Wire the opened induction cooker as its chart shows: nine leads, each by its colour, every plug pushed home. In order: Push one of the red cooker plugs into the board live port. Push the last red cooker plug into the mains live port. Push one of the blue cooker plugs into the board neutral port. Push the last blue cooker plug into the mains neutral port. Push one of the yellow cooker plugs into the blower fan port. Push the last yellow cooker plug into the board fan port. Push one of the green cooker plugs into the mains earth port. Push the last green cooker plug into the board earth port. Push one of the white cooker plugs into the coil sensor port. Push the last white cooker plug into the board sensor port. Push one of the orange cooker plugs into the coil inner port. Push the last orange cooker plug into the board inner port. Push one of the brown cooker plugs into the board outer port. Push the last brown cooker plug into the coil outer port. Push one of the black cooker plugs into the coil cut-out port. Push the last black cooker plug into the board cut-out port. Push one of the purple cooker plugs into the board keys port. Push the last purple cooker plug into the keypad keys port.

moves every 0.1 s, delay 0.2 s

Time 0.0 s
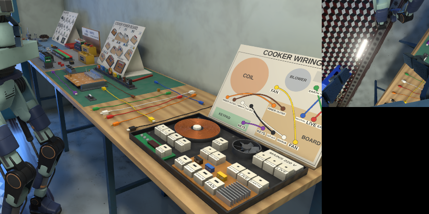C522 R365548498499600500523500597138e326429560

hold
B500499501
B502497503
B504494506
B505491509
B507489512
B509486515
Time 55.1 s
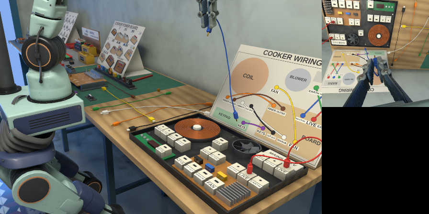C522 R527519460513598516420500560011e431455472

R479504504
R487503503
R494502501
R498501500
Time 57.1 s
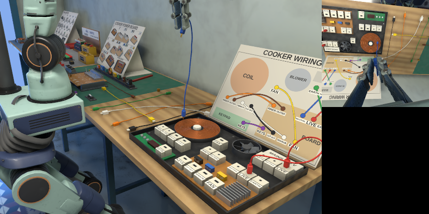C522 R514520462512598516420500560011e420453472

hold
hold
hold
hold
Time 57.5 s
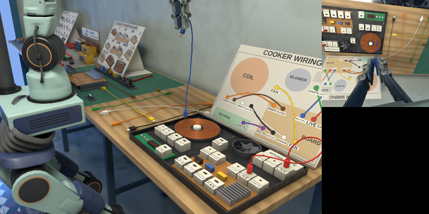C522 R514520462512598516420500560011e420453472

hold
hold
hold
hold
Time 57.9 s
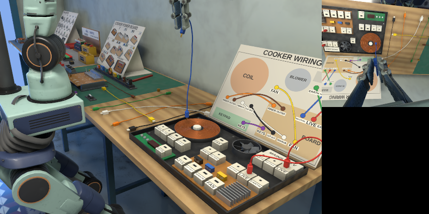C522 R514520462512598516420500560011e420453472

hold
hold
hold
hold
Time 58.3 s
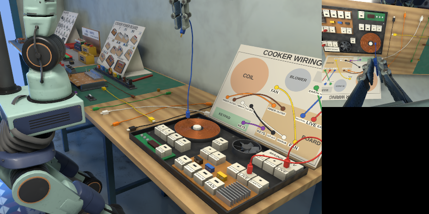C522 R514520462512598516420500560011e420453472

hold
hold
hold
hold
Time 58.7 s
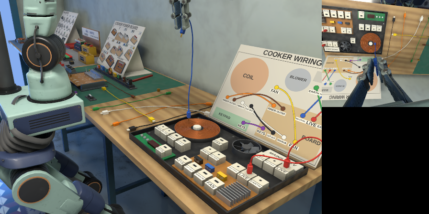C522 R514520462512598516420500560011e420453472

hold
hold
hold
hold
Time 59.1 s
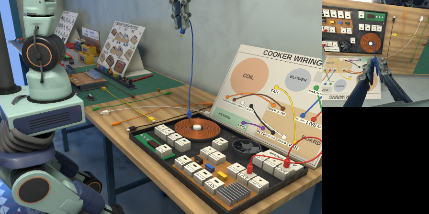C522 R514520462512598516420500560011e420453472

hold
R494506496
R489514491
R489522485500501501500
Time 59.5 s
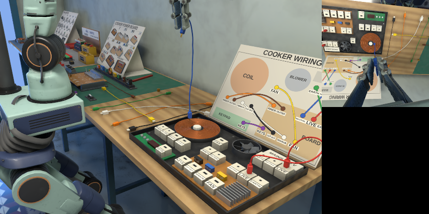C522 R514521462512598516420500560011e419453472

R492529480499502501500
R497535475499502501500
R501537472499502500500
R506534468500504499500
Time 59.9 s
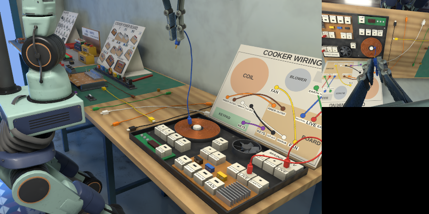C522 R509531455511598516421499561011e419453471

R509528466501505498500
R510522465502505498500
R511518466503505497500
R512515467503506496500
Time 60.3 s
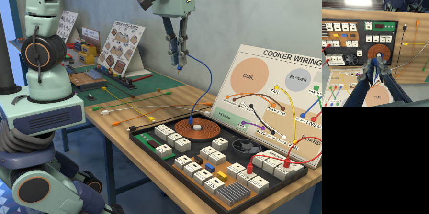C522 R512545441513598517424499565011e429455469

R512513467503506496500
R513512467503506496500
R513512468503506496500
R513512469503506495500
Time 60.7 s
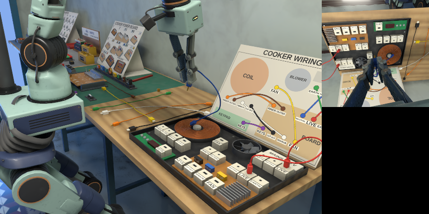C522 R517552427519596521430498571011e440459464

R515513469503506495500
R517516469504506494500
R519519470505505493500
R521523474505505492500
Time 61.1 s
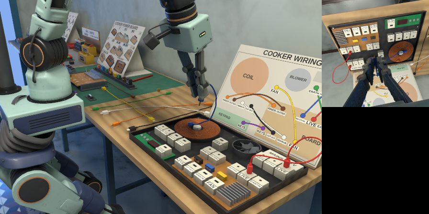C522 R524557413527593524436498577011e449464456

R523529479505505491500e520520477
R526535489506504490500e519520478
R526538498506503489500e516520478
R522539502505502490500
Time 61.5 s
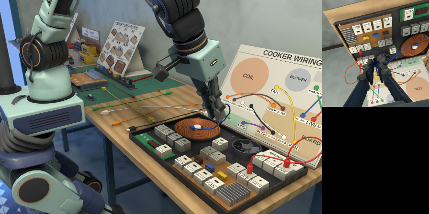C522 R533569403539587530442498581011e458473445

R517538504505502492500
R512533505504502494500
R508526505502501496500
R505518504501501498500
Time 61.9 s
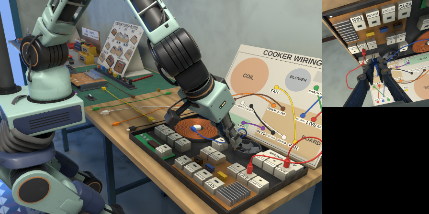C522 R542585404551578536444498583011e464482437

R503512503
R501505502
hold
hold
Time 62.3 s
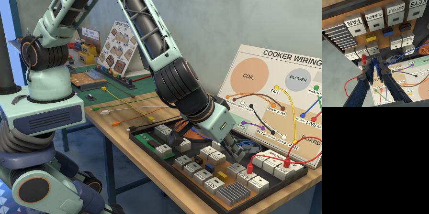C522 R544593405553576537445498583011e465484435

hold
R500503501500500499500
R500507501
R500507500500500499500
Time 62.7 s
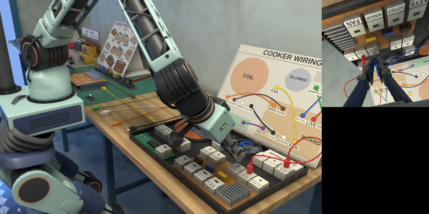C522 R544593405554576537445499583011e465484435

R500505500
R500504500
R500505500
R500508500
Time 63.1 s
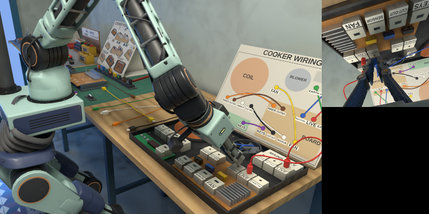C522 R544595406554576537445500583011e466485434

R500511500
R500512500
R500513500
R500513501
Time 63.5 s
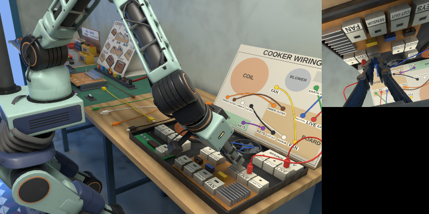C522 R544597405555575537445500583011e466487432

R500508500
R500504500499500502500
R500499500
hold
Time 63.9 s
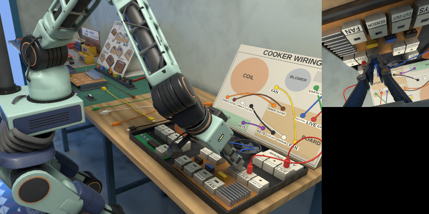C522 R544598406555575537445500583011e466487432

hold
R499499500500500500514
hold
hold
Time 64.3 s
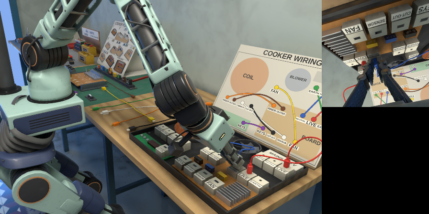C522 R544598406554576536445500583011e466487433

hold
R500499500
R495492497
R489483493500501500500
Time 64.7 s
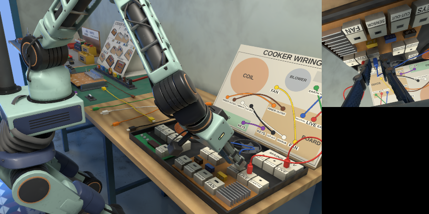C522 R544598406554576536445500583025e466486433

R483474489500503500500
R480468488500505500500
R476461492501508503500
R473456498503511506500
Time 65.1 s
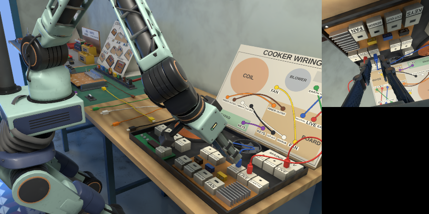C522 R537587401556576534448500586025e460479435

R473455505504512509500
R473456510506513511500
R475458515507514511500
R476463517506514512500
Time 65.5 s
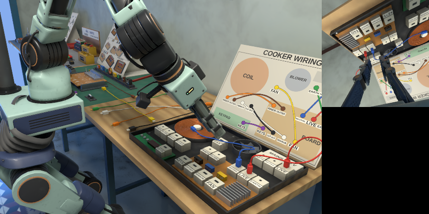C522 R526568402553580528465490593025e448467447

R480469519506513513500
R485475522506512514500
R489483524505512514500
R492489526504512515500
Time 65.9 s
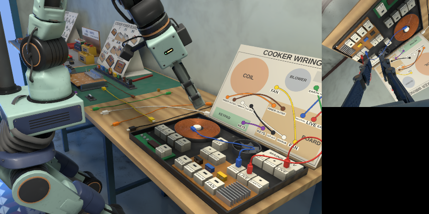C522 R517554410543587525488478597025e438459458

R496495528504511515500
R499499528504510516500
R502504528504510516500
R505507526503510516500
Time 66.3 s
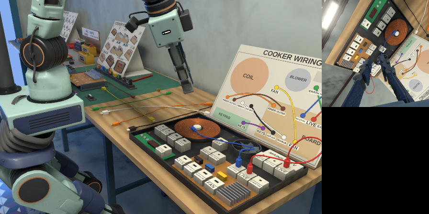C522 R514551422527594523510473596025e436457464

R507510524502510516500
R509512523502510516500e529511508
R512514521503510516500
R514515519502510516500
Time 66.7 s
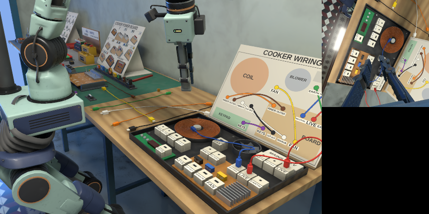C522 R517555433507597523531475592025e445460467

R515516516502510515500
R516517516502510515500
R517519515503510515500
R518520514503511515500
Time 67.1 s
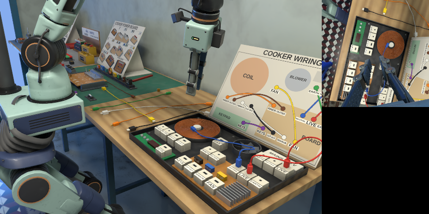C522 R523562440488596526550483585025e461470468

R518521512503511515500
R517523513504510514500
R516526513505510514500
R514529512505510512500
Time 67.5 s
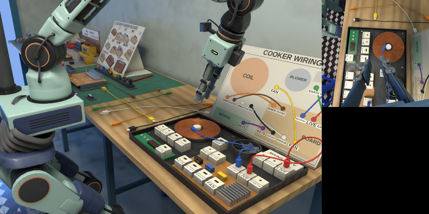C522 R531571446471590534566493575025e478485466

R511530510504509509500
R507528509503506506500
R503522506501504503500
R501516503501502501500
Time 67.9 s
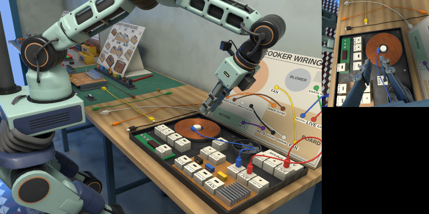C522 R536583451462582542575500566025e488501462

R500508501
R500503500
hold
hold
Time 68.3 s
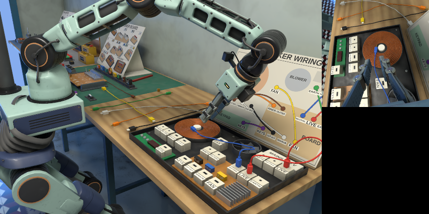C522 R536588451462581544576501565025e489503461

R498501503501503501500
R495502506503506503500
R492503508505508504500
R491505510506510504500
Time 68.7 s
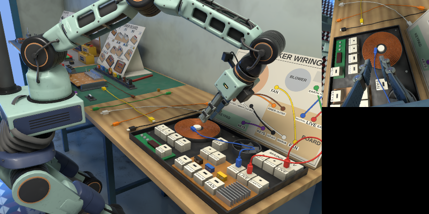C522 R535588453463580547579501561025e489503461

R489508512508512505500
R488511513509513505500
R489514512508513504500
R491516510507511503500
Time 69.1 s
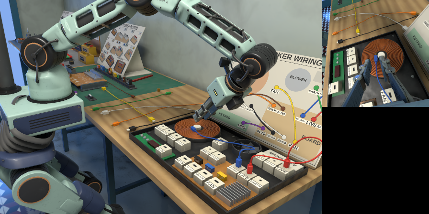C522 R530591458466571562588501547025e488502458

R494518507505508503500
R496520505503505502500
R497516503502503501500
R499511501
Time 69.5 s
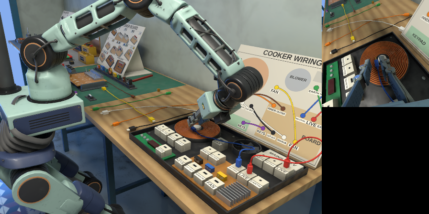C522 R527599461472565571593502536025e488504456

hold
hold
R500500500
hold
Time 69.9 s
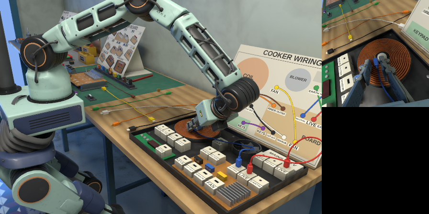C522 R527602462473564572594501534025e489506455

R500500500500500500475
hold
hold
hold
hold
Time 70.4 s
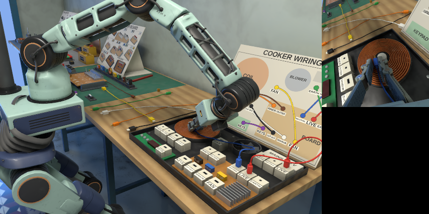C522 R527602462473564572594501534012e489506455

hold
R500499500
R500490498499499499500e498494505
R500480495498498498500
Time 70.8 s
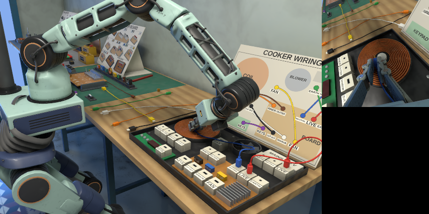C522 R527602462473564572594501534011e489505455

R501473490496495495500
R501471484494492492500
R502471480492491489500
R503474477491490488500
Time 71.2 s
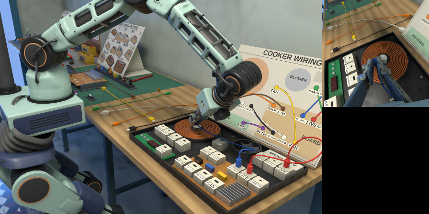C522 R527591457473570566591496541011e485498458

R503477476491490487500
R503480476491490486500
R504482475491490486500
R506485476491491486500
